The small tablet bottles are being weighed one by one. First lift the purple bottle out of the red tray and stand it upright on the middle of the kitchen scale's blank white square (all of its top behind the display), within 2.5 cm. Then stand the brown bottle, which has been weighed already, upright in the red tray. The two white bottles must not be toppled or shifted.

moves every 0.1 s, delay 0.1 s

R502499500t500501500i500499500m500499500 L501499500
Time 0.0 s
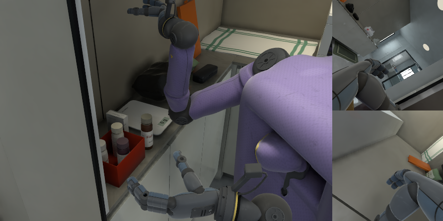C532 R480556482408491538538503593082t517489604i526592607m507592607e514633461 L495596353435483574576489564082t517511604i526408607m507408607e574645285

R502503496500500499500t500511501i500488500m500488500e501505492
R502510490500499498500e504511481
R503517483499498496500t500515501i500489500m500489500e507517469
R504524478499497493500t500513500i500489500m500489500e511521460
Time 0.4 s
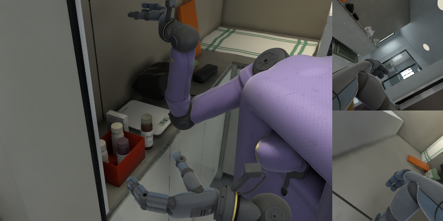C532 R481560478407494536536503593064t517501605i526580607m507580607e515637454 L495596353435483574576489564082t517511604i526408607m507408607e574645285

R504530473499496491500t500502500i500499500m500499500e516521462
R503534470498495489500t500510500i500492500m500496500
R504536469497495487500t500504500i500495500m500495500 L502498500
R504538468497494485500t500504500i500495500m500495500
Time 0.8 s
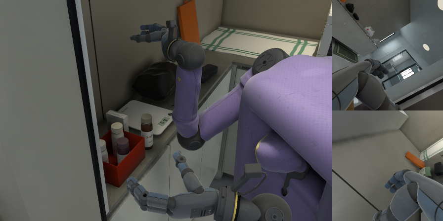C532 R481576465405511530530500595047t517510606i526573607m507573607e523646441 L495596353435483574576489564082t517511604i526408607m507408607e574645285

R504538468498494485500t500503500i500497500e524517474
R503538468498493485500t501516498i500489498m500494499
R503538469497493484500t500501500i500498500m500499500
R503538470497494484500t500496500
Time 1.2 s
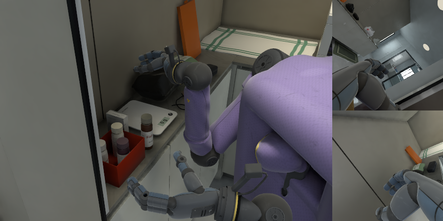C532 R482594451408534520520498598032t517519605i526567606m507567606e533653431 L495596353435483574576489564082t517511604i526408607m507408607e574645285

R503539471497494485500i500503500m500503500e523511491
R503541472497494485500e522511498
R502540474498494486500e520511501
R502538477498494488500e519510502
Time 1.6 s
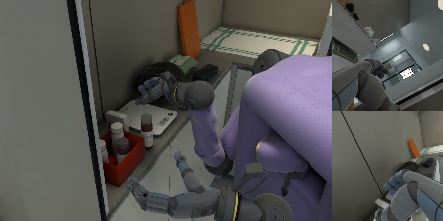C532 R483610440415552511512498599043t517511606i526570606m507570606e541657429 L495596353435483574576489564082t517511604i526408607m507408607e574645285

R502534482498496491500e519509502
R502530487498497493500e518507503
R501524491499497494500e515505504
R501519495499498496500e512504503
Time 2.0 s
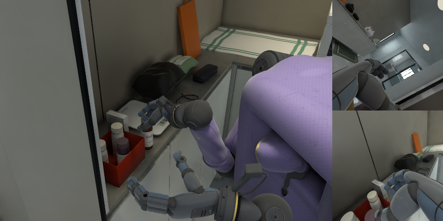C532 R483626432423564505506499600043t517511606i526570606m507570606e551661430 L495596353435483574576489564082t517511604i526408607m507408607e574645285

R501512498499499498500
hold
hold
hold
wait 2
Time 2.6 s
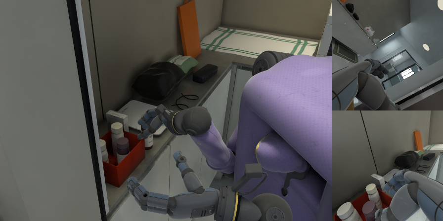C532 R483629432424565503505500600043t517511606i526570606m507570606e553662431 L495596353435483574576489564082t517511604i526408607m507408607e574645285

R502497501
hold
hold
R500500500
R495505499500501500500
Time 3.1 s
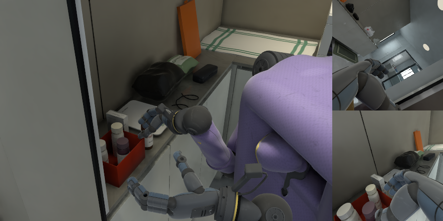C532 R483629432424565503505500600043t517511606i526570606m507570606e553662431 L495596353435483574576489564082t517511604i526408607m507408607e574645285

R488511498500502500500
R482516498500503500500e496499504
R479519498500504500500e493499506
R479518499500503500500e493499504
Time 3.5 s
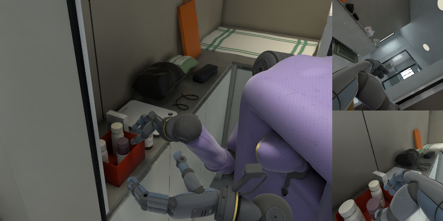C532 R477635431424565506508500600043t517511606i526570606m507570606e553662431 L495596353435483574576489564082t517511604i526408607m507408607e574645285

R482516500500502500500
R487511501
R492507501
R496503501
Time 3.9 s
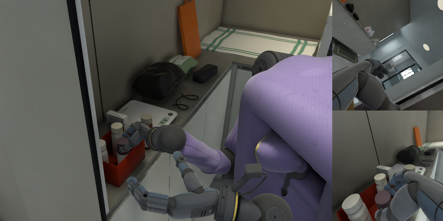C532 R470641431425565508511500599043t517511606i526570606m507570606e551662432 L495596353435483574576489564082t517511604i526408607m507408607e574645285

hold
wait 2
Rt500506500i500495500m500495500
hold
Rt500506500i500495500m500495500
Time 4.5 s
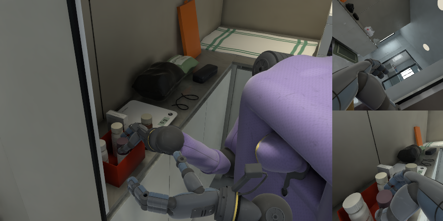C532 R469642431425565508511500599042t517512606i526569606m507569606e551662432 L495596353435483574576489564082t517511604i526408607m507408607e574645285

Rt500504500i500495500m500495500
Rt500504500i500495500m500495500
Rt500499500i500501500m500495500
Rt500504499i500498499m500500499
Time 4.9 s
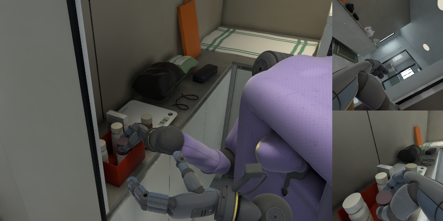C532 R469642431425565508511500599031t517516606i526563607m507563607e551662432 L495596353435483574576489564082t517511604i526408607m507408607e574645285

Rt501512497i500493498m500497499
Rt502520495i500489496m500495498
Rt502519495i500487496m500494498
R501493500t502519495i500486496m500492498
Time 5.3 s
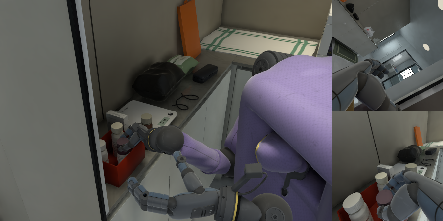C532 R469642431425565508511500599029t517519605i526563606m507563606e551662432 L495596353435483574576489564082t517511604i526408607m507408607e574645285

R501483500
R501472500
R501464501
R501456501501501500500
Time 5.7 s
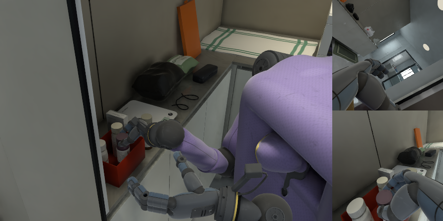C532 R469636431425565508511500599028t517518605i526562606m507562606e547660431 L495596353435483574576489564082t517511604i526408607m507408607e574645285

R501450501501503500500e470479477
R502447505500503500500e472476471
R503449515500503500500e474475474
R504458528500504500500e476479489
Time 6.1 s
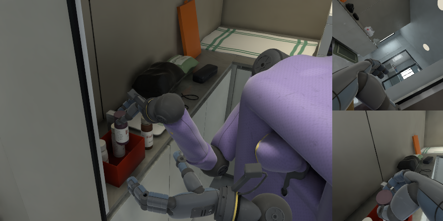C532 R469613433425565511514500599028t517518605i526562606m507562606e532649419 L495596353435483574576489564082t517511604i526408607m507408607e574645285

R505471541500505501500e479486505
R505482550500505500500e484494519
R505491553500504500500e489499522
R506496554501505500500e494501519
